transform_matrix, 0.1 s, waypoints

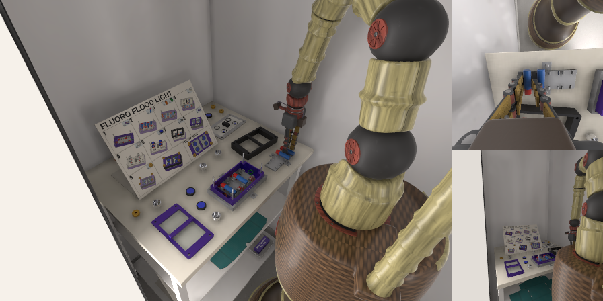R 255 -388 41, -1 0 -100, 33 94 0, 22. Base. Camera 166 514 775, 29 -70 -66, -93 -38 0
matrix: -0.944 0.330 -0.009 0.255 0.331 0.944 -0.002 -0.388 0.008 -0.005 -1.000 0.041; gripper: 0.022
base: 0.000 0.000 0.000

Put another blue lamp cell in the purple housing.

matrix: -0.946 0.326 -0.006 0.255 0.326 0.946 -0.004 -0.389 0.004 -0.005 -1.000 0.037; gripper: 0.010
base: 0.000 -0.001 0.000
